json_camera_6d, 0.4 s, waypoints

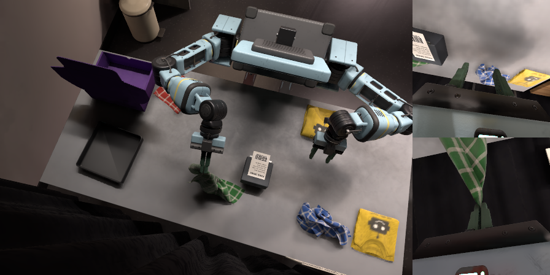R -7 109 1003, -14 95 27, 98 17 -9, 3. L 460 82 1177, -8 64 77, 96 26 -11, 55. Base. Camera 2142, -4 -30 -95
{"right": {"position": [-0.007, 0.109, 1.003], "rotation": [0.134, -0.254, 0.958, 0.980, 0.175, -0.091], "gripper": 0.003}, "left": {"position": [0.460, 0.082, 1.177], "rotation": [0.273, -0.725, 0.633, 0.958, 0.262, -0.114], "gripper": 0.055}, "base": [0.000, 0.000, 0.000]}

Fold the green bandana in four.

{"right": {"position": [-0.010, 0.064, 0.945], "rotation": [0.115, -0.112, 0.987, 0.980, 0.175, -0.094], "gripper": 0.006}, "left": {"position": [0.468, 0.077, 1.175], "rotation": [0.271, -0.711, 0.648, 0.958, 0.262, -0.114], "gripper": 0.061}, "base": [0.000, 0.000, 0.000]}
